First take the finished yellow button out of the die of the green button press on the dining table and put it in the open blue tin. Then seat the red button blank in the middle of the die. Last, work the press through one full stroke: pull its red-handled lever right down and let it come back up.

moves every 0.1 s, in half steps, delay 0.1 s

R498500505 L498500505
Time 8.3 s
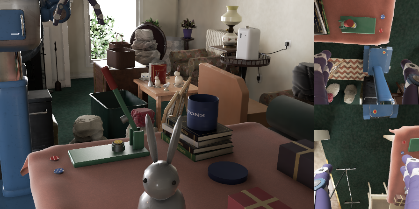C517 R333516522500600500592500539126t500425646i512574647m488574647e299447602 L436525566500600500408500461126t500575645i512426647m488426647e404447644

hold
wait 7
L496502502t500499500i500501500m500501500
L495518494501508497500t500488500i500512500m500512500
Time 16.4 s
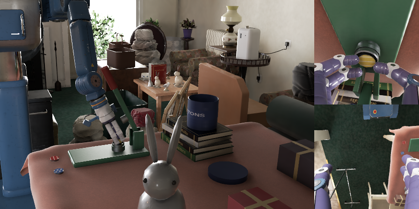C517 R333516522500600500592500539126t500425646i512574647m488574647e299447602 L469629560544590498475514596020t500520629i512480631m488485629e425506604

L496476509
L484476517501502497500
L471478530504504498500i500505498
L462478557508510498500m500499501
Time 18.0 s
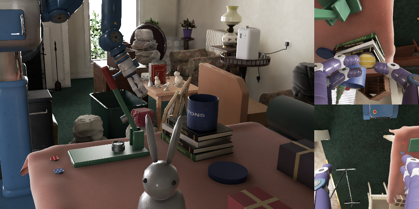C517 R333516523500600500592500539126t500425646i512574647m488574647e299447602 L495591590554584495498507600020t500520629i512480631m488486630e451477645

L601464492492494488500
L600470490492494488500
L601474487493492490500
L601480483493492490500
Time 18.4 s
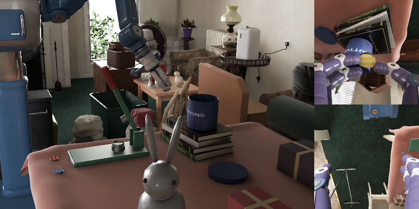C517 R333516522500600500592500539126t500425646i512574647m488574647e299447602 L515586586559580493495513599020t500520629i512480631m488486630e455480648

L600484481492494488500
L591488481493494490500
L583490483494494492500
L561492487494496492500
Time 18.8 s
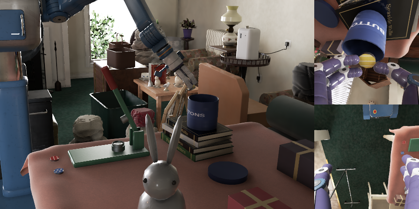C517 R333516522500600500592500539126t500425646i512574647m488574647e299447602 L539583580565576493490518598020t500520629i512480631m488486630e456491640

L536494495
L513496504
L498496510
L493496513499498498500
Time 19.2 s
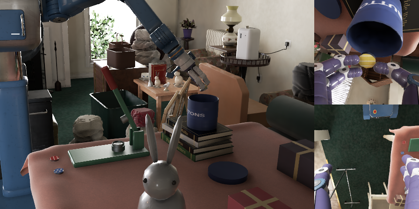C517 R333516522500600500592500539126t500425646i512574647m488574647e299447602 L545583578566575492490520597020t500520629i512480631m488486630e456495637

L493496513
L495498512
L496510513
L496524515
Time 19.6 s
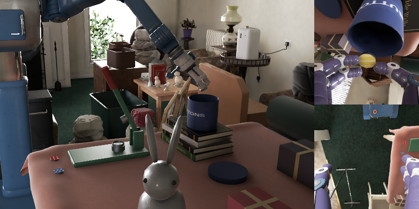C517 R333516522500600500592500539126t500425646i512574647m488574647e299447602 L545584577566574492489521597020t500520629i512480631m488486630e456496636

L496528515
L496526513
L494520514
L492516515t500498500i500505498
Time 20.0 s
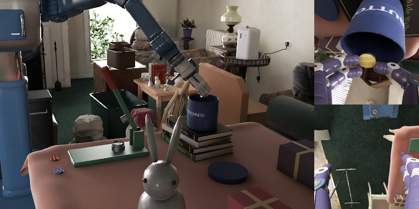C517 R333516522500600500592500539126t500425646i512574647m488574647e299447602 L546590578566574492489521597020t500520629i512480631m488486630e457500635

L491506513t500499500i500502499
Lt500501500i500499500m500499500
Lt500503499i500496500m500496500
hold
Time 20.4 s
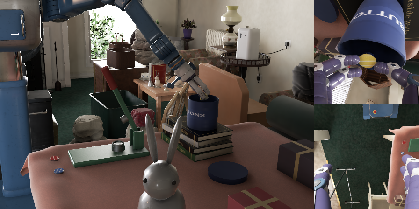C517 R333516522500600500592500539126t500425646i512574647m488574647e299447602 L546592577566574491489521597021t500521630i512480631m488485630e457501634

Lt500502500i500498500m500495500
Lm500496500
Lt500499500i500501499
Lt500499500m500498501
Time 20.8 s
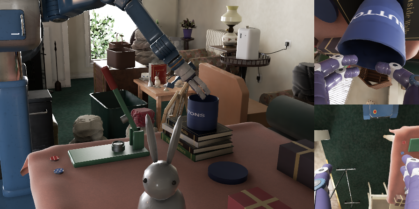C517 R333516522500600500592500539126t500425646i512574647m488574647e299447602 L546592578566574491489521597028t500524630i512477631m488480630e457501634

hold
L492496515
hold
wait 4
L492494515
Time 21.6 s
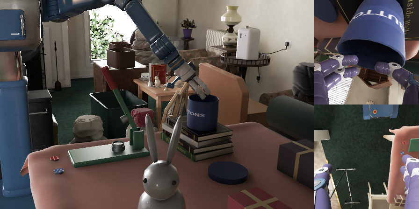C517 R333516522500600500592500539126t500425646i512574647m488574647e299447602 L546592578566574491489521597027t500523629i512478630m488479631e457501634

hold
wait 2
L492480515
L490466516t500505500i500495500m500494500
L477470521499492498500
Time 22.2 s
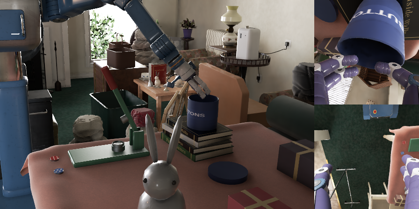C517 R333516522500600500592500539126t500425646i512574647m488574647e299447602 L546589578566574491489521597027t500523629i512478630m488478631e457499635

L464482527496482500500
L447490533494472501500t500502500m500498500
L437494539494466501500
L430496539494464501500
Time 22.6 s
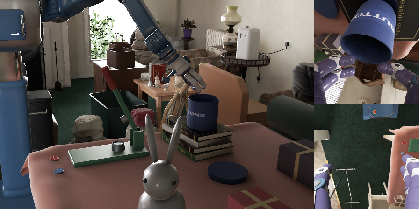C517 R333516522500600500592500539126t500425646i512574647m488574647e299447602 L539586581567574496478524595037t500527629i512473630m488473631e456493637

L428496540493464504500
L428498540493462504500
L428500539493462504500
L426504535493462504500
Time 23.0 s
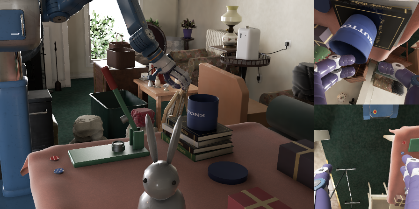C517 R333516522500600500592500539126t500425646i512574647m488574647e299447602 L524586587565576509454529584038t500528629i512473630m488473631e453486637

L424504531493462504500
L423504530494460505500
L423504530494460505500
L424506527493462504500
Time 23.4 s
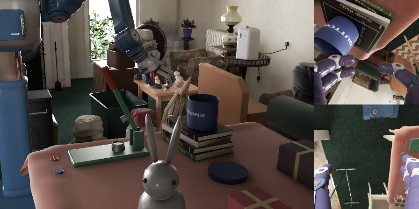C517 R333516522500600500592500539126t500425646i512574647m488574647e299447602 L508587593559578521432533566038t500528629i512473630m488473631e448481635

L425508524493462504500
L426510522494462505500
L427510519494462505500
L427510514494464505500
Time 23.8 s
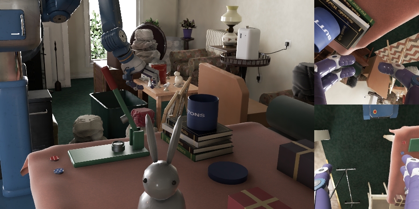C517 R333516522500600500592500539126t500425646i512574647m488574647e299447602 L489590597548581533415534540038t500528629i512473630m488473631e440477629

L428512512494464505500
L430512508494462505500
L431514505494462505500
L432516503494462505500
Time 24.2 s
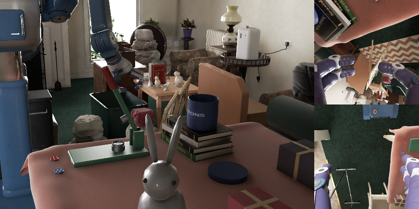C517 R333516522500600500592500539126t500425646i512574647m488574647e299447602 L476592599537584540407533517038t500528629i512473630m488473631e435476625

L433516500494464505500
L433516496491462504500
L436516492491462504500
L437518487494462505500
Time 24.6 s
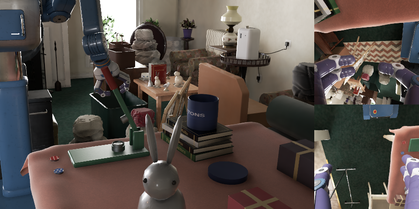C517 R333516522500600500592500539126t500425646i512574647m488574647e299447602 L459596598521587544406530485038t500528629i512473630m488473631e427477619

L438520484494462505500
L443522479492464506500
L445520476492464506500
L446522473494464505500
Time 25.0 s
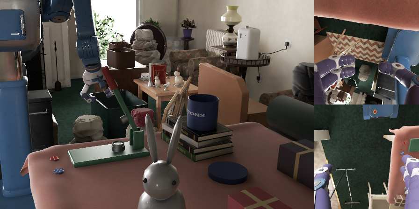C517 R333516522500600500592500539126t500425646i512574647m488574647e299447602 L447600595508589544412527461038t500528629i512473630m488473631e423479615

L448524468493462504500
L451524464493462504500
L451524460494464505500
L453526456494464505500
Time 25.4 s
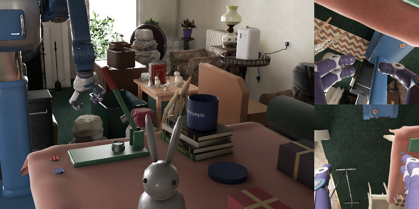C517 R333516522500600500592500539126t500425646i512574647m488574647e299447602 L434606586492591541428523435038t500528629i512473630m488473631e419485609

L457528454493462504500
L460530451493462504500
L461532445493462504500
L463532440493464504500
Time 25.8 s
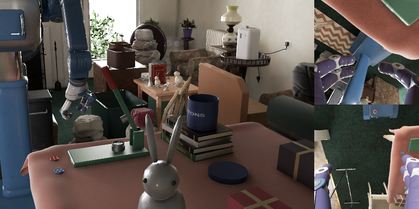C517 R333516522500600500592500539126t500425646i512574647m488574647e299447602 L424613575480592533448519416038t500528629i512473630m488473631e416493604

L467532438493464504500
L467536434493462504500
L470536430493462504500
L474536430492464502500
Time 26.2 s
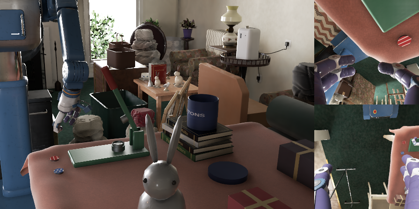C517 R333516522500600500592500539126t500425646i512574647m488574647e299447602 L418619563471592525470516406038t500528629i512473630m488473631e415501601

L476536434494466501500
L482528451495474503500
L485520470496482502500
L492508488498490501500
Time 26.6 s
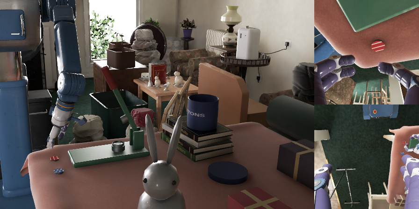C517 R333516522500600500592500539126t500425646i512574647m488574647e299447602 L413627548465593515493513401038t500528629i512473630m488473631e414514599

hold
hold
L496498509
L494502510498500501500
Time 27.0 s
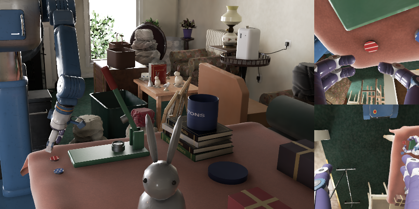C517 R333516522500600500592500539126t500425646i512574647m488574647e299447602 L413628545465593513497513401038t500528629i512473630m488473631e414517598

L492518511
L491534513500500500500
L491538513499500498500
L491534513
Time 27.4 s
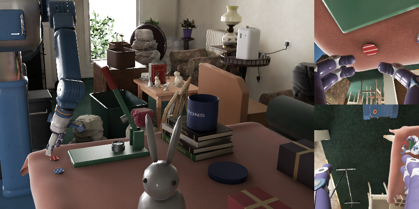C517 R333516522500600500592500539126t500425646i512574647m488574647e299447602 L412634546465593512497512401038t500528629i512473630m488473631e414523598

L492526515
L492520515498500501500
L491518518
L491514518
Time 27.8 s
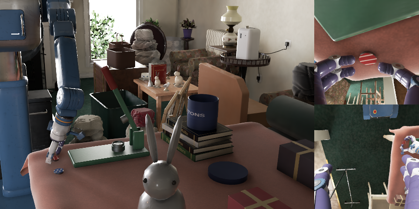C517 R333516522500600500592500539126t500425646i512574647m488574647e299447602 L412639545465593511497511401038t500528629i512473630m488473631e414527599

L492508520
hold
Lt500501501
Lt500495501i500506500m500506500
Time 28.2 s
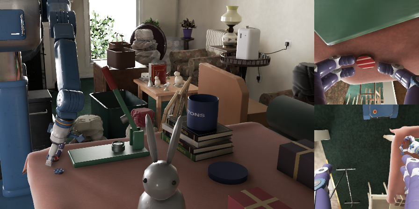C517 R333516522500600500592500539126t500425646i512574647m488574647e299447602 L412641544466593509497509400037t500527629i512473630m488473631e414529599

Li500511500m500511500
Li500507500m500505500
Li500505500m500505500
Lt500501499i500501499m500501499
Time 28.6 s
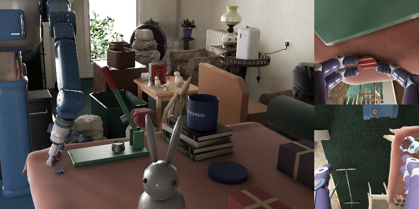C517 R333516522500600500592500539126t500425646i512574647m488574647e299447602 L412641544466594509497509400026t500523630i512479631m488480631e414528599

Lt500499498i500503498m500503498
Lt500496498i500505498m500504498
hold
hold
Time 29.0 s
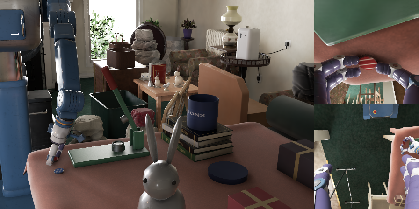C517 R333516522500600500592500539126t500425646i512574647m488574647e299447602 L412641544466593509497509400024t500523629i512480630m488484629e414528599

Li500505499m500502500
Lt500497499
Lt500496499i500506499
Lm500501500
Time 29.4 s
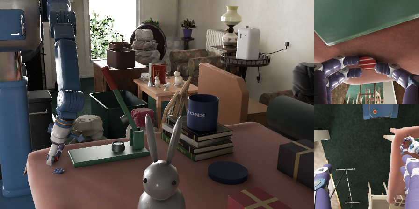C517 R333516522500600500592500539126t500425646i512574647m488574647e299447602 L412641544466593510497509400022t500522629i512480630m488486629e414528599

hold
hold
hold
L489496523
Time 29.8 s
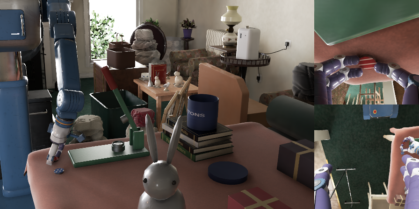C517 R333516522500600500592500539126t500425646i512574647m488574647e299447602 L412641544466593510497509400021t500522629i512480631m488486629e414528599

L489486523503500501500m500501500
L491478522
L496476522503504501500
L503478528504514503500
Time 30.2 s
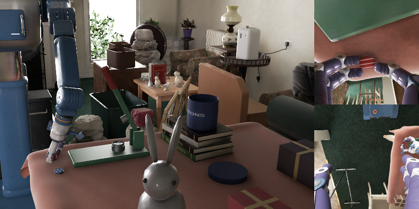C517 R333516522500600500592500539126t500425646i512574647m488574647e299447602 L412637544466594509497509400020t500521629i512481631m488487629e413523598

L508480534504524503500
L513482540505532502500
L514482542505536502500
L513484540505536502500
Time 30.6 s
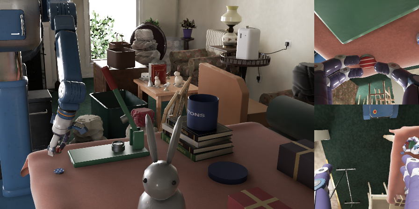C517 R333516522500600500592500539126t500425646i512574647m488574647e299447602 L416633547468594515481509402020t500521630i512481631m488487629e415521599

L512488541507538501500
L512490541507538501500
L509492540507538501500
L509494540507538501500
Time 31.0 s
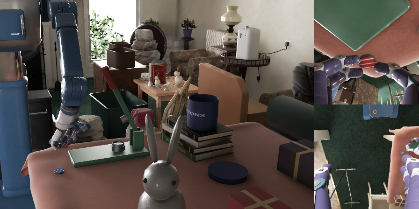C517 R333516522500600500592500539126t500425646i512574647m488574647e299447602 L421629550474594524454510412020t500521630i512481631m488487629e415520599

L507496541507538501500
L506498539507536501500
L506498539509536500500
L506500539509538500500
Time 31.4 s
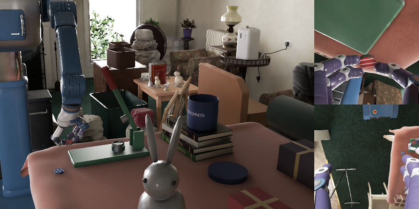C517 R333516522500600500592500539126t500425646i512574647m488574647e299447602 L426627552483593531432512428020t500521630i512481631m488487629e415520599

L505500538508538503500
L505500536508538503500
L506500535507538501500
L506500535507538501500
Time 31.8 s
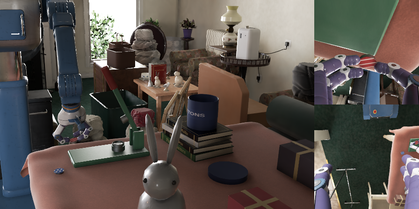C517 R333516522500600500592500539126t500425646i512574647m488574647e299447602 L430626554495593537412514454020t500521630i512481631m488487629e413520598

L505500533507536501500
L507502532506536499500
L508502530506538499500
L511500526506538499500
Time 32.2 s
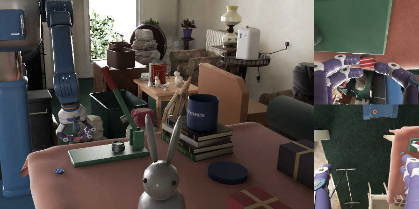C517 R333516522500600500592500539126t500425646i512574647m488574647e299447602 L434625555507592539403515480020t500521630i512481631m488487629e411519598

L512498523506536499500
L513498522504536500500
L516498519504538500500
L519496515504538498500
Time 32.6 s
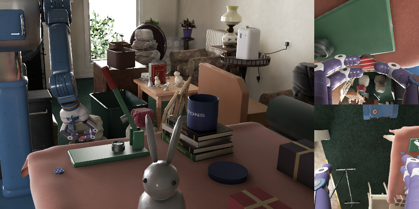C517 R333516522500600500592500539126t500425646i512574647m488574647e299447602 L438625556517591537401516505020t500521630i512481631m488487629e410517597

L520496512504538498500
L523496511502536499500
L527496509502538499500
L530494510502538499500
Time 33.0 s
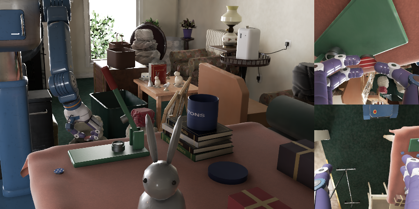C517 R333516522500600500592500539126t500425646i512574647m488574647e299447602 L444624557527590533407516533020t500521630i512481631m488487629e410513598

L532494511502536499500
L534496510504536498500
L538496510504538498500
L542496512502538499500
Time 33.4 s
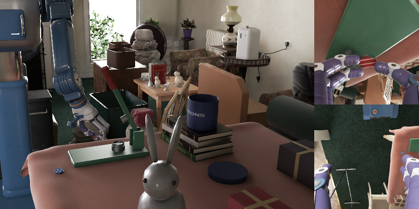C517 R333516522500600500592500539126t500425646i512574647m488574647e299447602 L451624558536590526420515558020t500521630i512481631m488487629e412510599

L545496513502536499500
L548496512504536498500
L547496512504532498500
L538498512502526499500
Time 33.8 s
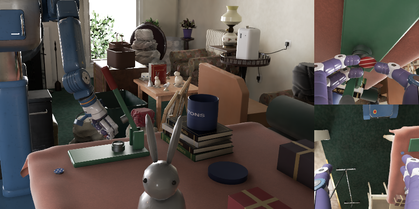C517 R333516522500600500592500539126t500425646i512574647m488574647e299447602 L463624559542589516442513580020t500521630i512481631m488487629e419507601

L527498509501518497500
L513496507501508497500
hold
hold
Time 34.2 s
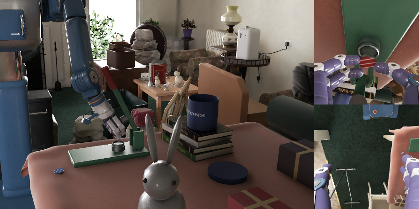C517 R333516522500600500592500539126t500425646i512574647m488574647e299447602 L468624560544589512451512586020t500521630i512481631m488487629e421506602

hold
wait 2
L500498504
hold
hold
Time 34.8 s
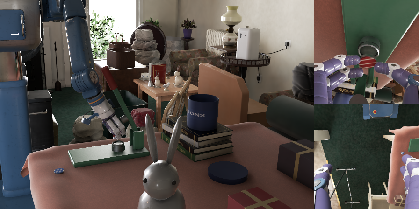C517 R333516522500600500592500539126t500425646i512574647m488574647e299447602 L468624560544589512451512586020t500521630i512481631m488487629e421507602

hold
L504506507
L505514506
L505514506
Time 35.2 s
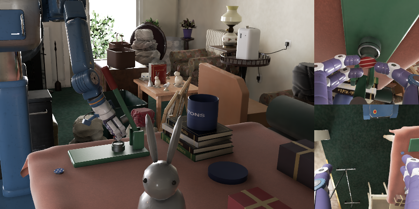C517 R333516522500600500592500539126t500425646i512574647m488574647e299447602 L469625560544589513451512586020t500521630i512481631m488487629e421507602

L503512505
L500510504
L498506505
hold
